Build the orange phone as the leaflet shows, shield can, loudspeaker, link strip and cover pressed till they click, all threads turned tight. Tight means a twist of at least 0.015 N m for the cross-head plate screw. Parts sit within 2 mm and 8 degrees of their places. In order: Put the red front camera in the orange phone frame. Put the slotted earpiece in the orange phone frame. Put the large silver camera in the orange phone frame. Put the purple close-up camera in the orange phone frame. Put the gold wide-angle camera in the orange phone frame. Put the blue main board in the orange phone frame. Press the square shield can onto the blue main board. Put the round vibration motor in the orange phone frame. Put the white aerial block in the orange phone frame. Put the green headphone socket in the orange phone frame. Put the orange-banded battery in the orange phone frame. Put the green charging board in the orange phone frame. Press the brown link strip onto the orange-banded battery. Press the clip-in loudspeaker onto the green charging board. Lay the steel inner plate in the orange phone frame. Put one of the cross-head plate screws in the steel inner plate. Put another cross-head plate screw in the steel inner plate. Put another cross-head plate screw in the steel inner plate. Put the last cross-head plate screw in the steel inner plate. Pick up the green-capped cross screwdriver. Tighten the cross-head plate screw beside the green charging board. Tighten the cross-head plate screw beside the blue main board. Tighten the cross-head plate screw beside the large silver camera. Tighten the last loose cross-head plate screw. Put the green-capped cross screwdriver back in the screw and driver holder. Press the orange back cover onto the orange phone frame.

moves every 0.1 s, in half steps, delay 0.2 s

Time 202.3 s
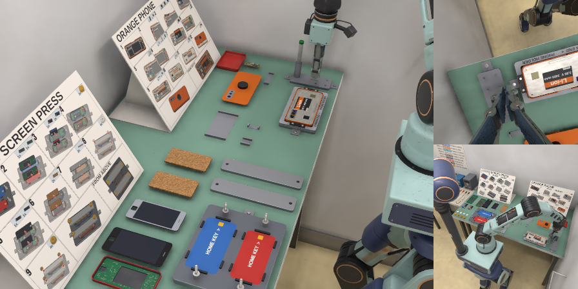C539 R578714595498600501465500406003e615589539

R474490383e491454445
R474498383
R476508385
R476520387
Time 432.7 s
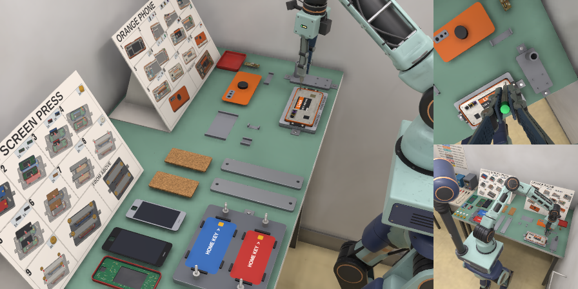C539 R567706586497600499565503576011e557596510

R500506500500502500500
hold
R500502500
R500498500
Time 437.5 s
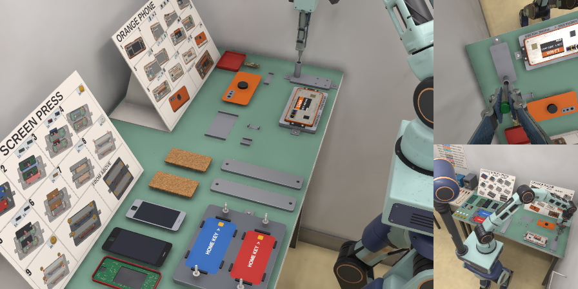C539 R567699610498600500465499406011e586592532

R500520500
R500512498
R502506500
hold
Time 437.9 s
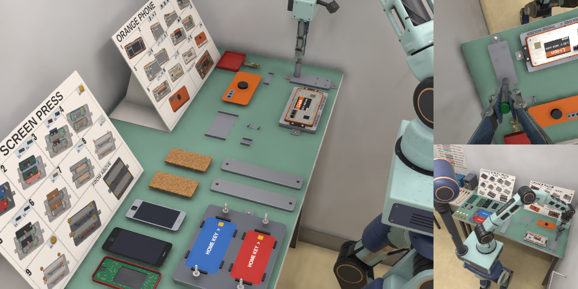C539 R567705610498600500465499406011e585594534

hold
R502500500500500502500
R502500498500500504500
hold
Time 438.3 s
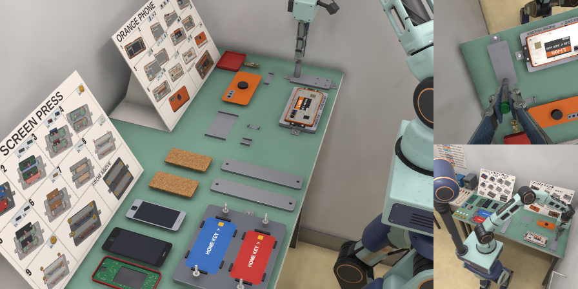C539 R567705610498600500465499406011e585594534

hold
R500500500498500500500
hold
R502500500498500500500
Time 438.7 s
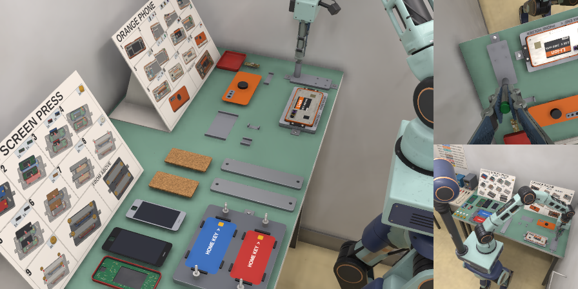C539 R567705610496600500465498406011e586594534

hold
hold
R500504500
R500506500
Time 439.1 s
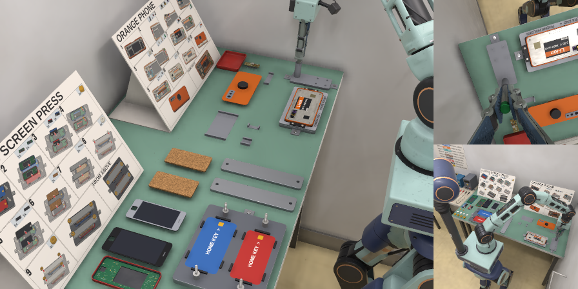C539 R567705610496600498465497406011e586594535

R502508500
R502508500
R502508500e492504499
R502510500
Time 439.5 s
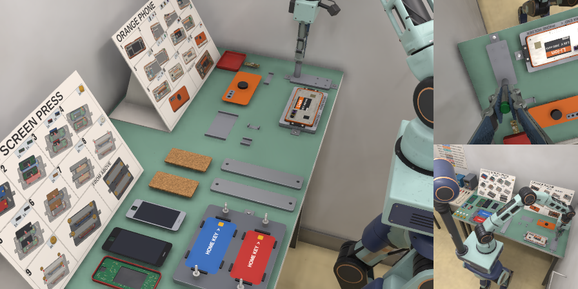C539 R567707610496600498465497406011e586595535

hold
hold
R502506500
R502502500
hold
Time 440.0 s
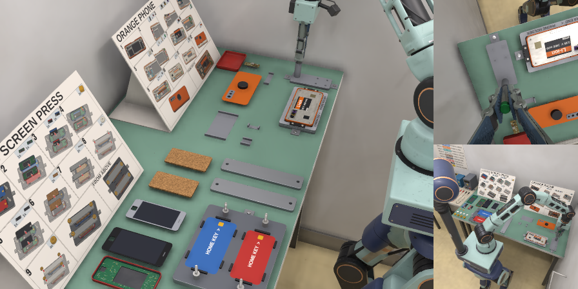C539 R567707610496600499465497406011e585595535

R502502500500500500510
R502502500500500500505
hold
hold
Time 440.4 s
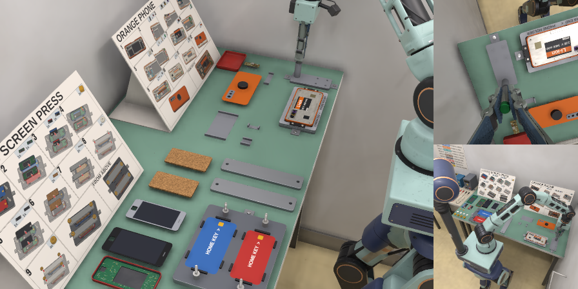C539 R568707610496600498465497406015e585595535

R498500500500500500526
hold
hold
hold
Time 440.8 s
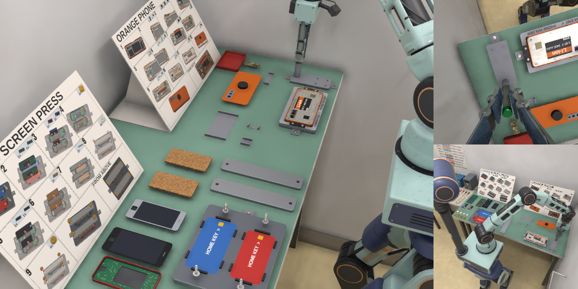C539 R567707610496600498465497406021e585595535

hold
hold
R498500502
R488498505
R473498510
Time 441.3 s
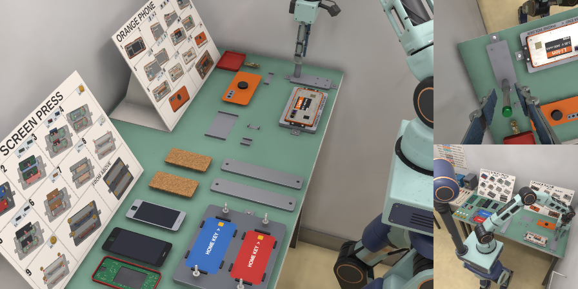C539 R567707610496600498465497406042e585595535

R461500513
R452500516
R454498516
R465500515
